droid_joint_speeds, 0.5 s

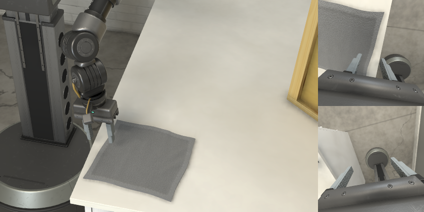R joints 149 -12 -132 93 -26 54 -154, 455 45 1192, 0 0 -100, 0 -100 0, 110. L joints -59 142 26 88 -52 20 129, 557 475 967, 1 12 -99, -10 -99 -12, 54. Torso joints 754. Camera 1581 808 1986, -75 -13 -64, -20 98 4

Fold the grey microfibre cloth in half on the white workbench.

[0.00, 0.00, 0.00, 0.00, 0.00, 0.00, 0.00, 0.00, -0.16, 0.01, 0.02, -0.04, 0.08, -0.09, 0.05, 0.77, 0.000]
